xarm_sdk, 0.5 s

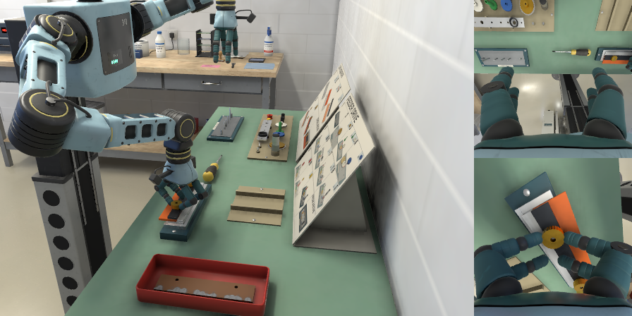R 348 -217 44, 0 0 -100, -90 44 0, 22, tips 19 -19 109, 19 20 109, -19 14 107, -19 -14 107. L 381 199 355, 0 0 -100, 0 -100 0, 112, tips 19 66 131, 19 -66 131, -19 -66 131, -19 66 131. Base. Camera 638 -1050 577, -16 90 -41, 98 18 0
right.set_servo_cartesian([347.8, -217.1, 44.1, 180.0, 0.1, -115.9])
right.set_gripper_position(170)
right.move_thumb(18.5, -19.0, 108.7)
right.move_index(18.6, 19.6, 109.1)
right.move_middle(-18.6, 14.2, 106.9)
right.move_ring(-18.6, -14.4, 106.8)
left.set_servo_cartesian([381.2, 198.7, 354.9, -180.0, 0.1, 0.0])
left.set_gripper_position(850)
left.move_thumb(18.6, 66.1, 131.0)
left.move_index(18.6, -66.1, 131.1)
left.move_middle(-18.6, -66.1, 131.1)
left.move_ring(-18.6, 66.1, 131.0)
base.move(0.0, 0.0, 0.0)

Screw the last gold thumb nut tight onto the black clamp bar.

right.set_servo_cartesian([358.6, -235.9, 44.4, 179.8, -0.1, -187.3])
right.set_gripper_position(56)
right.move_thumb(18.5, -17.0, 108.7)
right.move_index(18.6, 16.6, 108.1)
right.move_middle(-18.6, 13.9, 106.9)
right.move_ring(-18.6, -14.2, 106.6)
left.set_servo_cartesian([381.1, 198.9, 354.8, -180.1, 0.1, 0.0])
base.move(0.1, 0.0, 0.0)
